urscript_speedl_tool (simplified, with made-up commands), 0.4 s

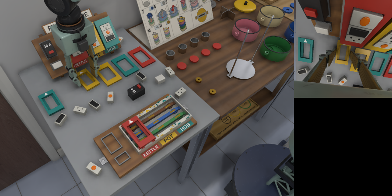R -239 718 665, 0 100 0, 76 0 65, 66. Base. Camera 747, 1 79 61, 100 -1 0

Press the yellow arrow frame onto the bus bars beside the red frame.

speedl(in_tool([0.000, 0.000, 0.001, 0.00, 0.00, 0.00]), a=5)
rq_move(226)
set_base([0.000, 0.000, 0.000])
